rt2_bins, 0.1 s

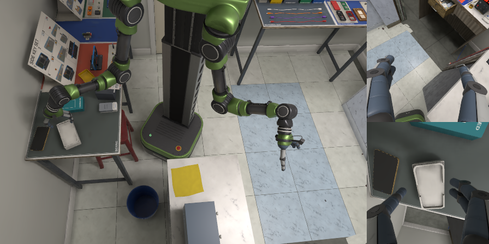R 559 -423 100, 3 -2 -100, -79 61 -4, 87, tips 0 -53 146, 12 51 147, -12 51 147. L 252 739 247, 20 61 -77, 97 -23 7, 126, tips 0 75 145, 12 -74 147, -12 -74 147. Base. Camera 856 377 1332, -44 -14 -89, -43 90 6

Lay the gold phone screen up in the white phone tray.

0 141 113 130 126 115 111 123 128 129 128 128 126 128 128 127 128 128 128 128 128 128 128 0 128 128 128 128 128 128 128 128 128 128 128 128
